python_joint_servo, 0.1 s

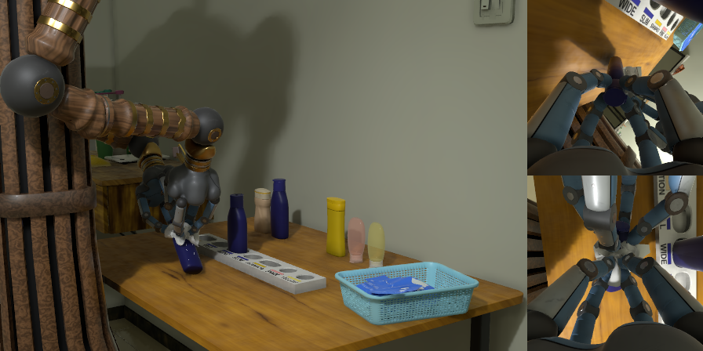R joints -8 -36 -14 117 19 -75 56, 217 18 104, -3 46 -88, 75 -57 -33, 0, tips 0 -9 181, 13 3 182, 2 10 180, -12 -3 180. L joints -17 -40 11 108 62 -69 154, 217 73 99, 5 -77 -63, 98 -10 20, 24, tips 0 22 178, 22 2 180, 4 -22 177, -21 -2 178. Torso joints 573. Camera -339 -1623 495, 42 90 -15, 91 -42 -1
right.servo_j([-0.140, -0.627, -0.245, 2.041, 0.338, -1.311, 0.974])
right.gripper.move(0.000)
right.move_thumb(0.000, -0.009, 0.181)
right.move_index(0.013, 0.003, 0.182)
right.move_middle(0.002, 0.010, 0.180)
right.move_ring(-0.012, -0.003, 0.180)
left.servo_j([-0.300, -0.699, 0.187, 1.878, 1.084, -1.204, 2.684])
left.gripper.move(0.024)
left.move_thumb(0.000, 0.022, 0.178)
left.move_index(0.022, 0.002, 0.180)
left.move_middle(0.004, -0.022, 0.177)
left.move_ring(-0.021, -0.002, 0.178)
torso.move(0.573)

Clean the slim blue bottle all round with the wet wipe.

right.servo_j([-0.155, -0.625, -0.059, 1.910, 0.648, -1.267, 0.721])
right.move_thumb(0.000, 0.023, 0.159)
right.move_index(-0.030, 0.000, 0.149)
right.move_middle(0.000, -0.029, 0.149)
right.move_ring(0.029, 0.000, 0.149)
left.servo_j([-0.282, -0.697, 0.178, 1.875, 1.094, -1.208, 2.732])
left.gripper.move(0.010)
left.move_thumb(0.000, -0.003, 0.163)
left.move_index(-0.018, 0.000, 0.152)
left.move_middle(0.000, 0.011, 0.156)
left.move_ring(0.013, 0.000, 0.154)
